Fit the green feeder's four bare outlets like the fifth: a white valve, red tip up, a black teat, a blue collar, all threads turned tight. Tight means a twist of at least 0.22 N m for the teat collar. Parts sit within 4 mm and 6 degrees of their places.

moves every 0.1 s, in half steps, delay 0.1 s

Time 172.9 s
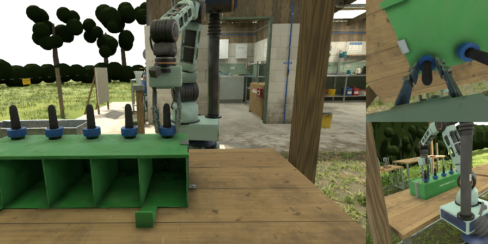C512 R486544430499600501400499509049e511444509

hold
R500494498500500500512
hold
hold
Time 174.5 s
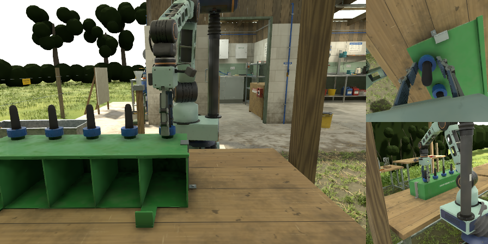C512 R486544430500600500499500400061e505443510

R500498500500380500500
R500500500500378500500
R500500500500380500500
R500500500500388500479
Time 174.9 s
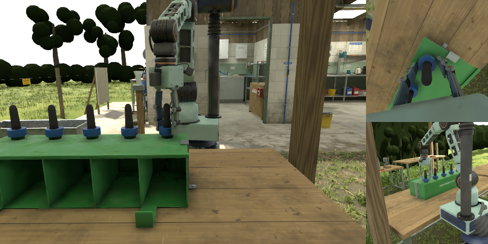C512 R486544430500600501577501437061e502442510

R500500500500428500500
R500500500
hold
hold
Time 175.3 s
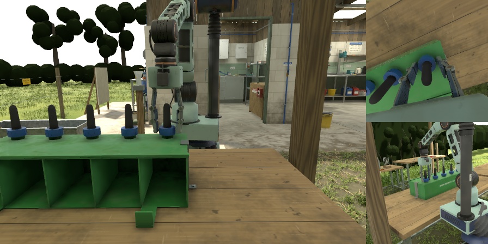C512 R486544430499600501599501486061e501442510

hold
hold
hold
R500500500500508500500
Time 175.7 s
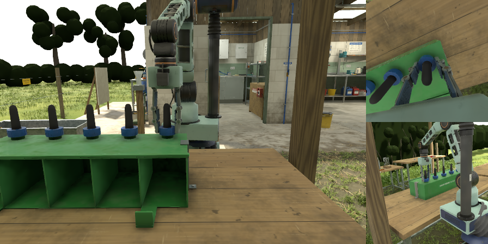C512 R485544430499600501599501485049e501442510

R500492500500550500500
R500486500500594500500
R500486500500614500500
R500484500498618500500
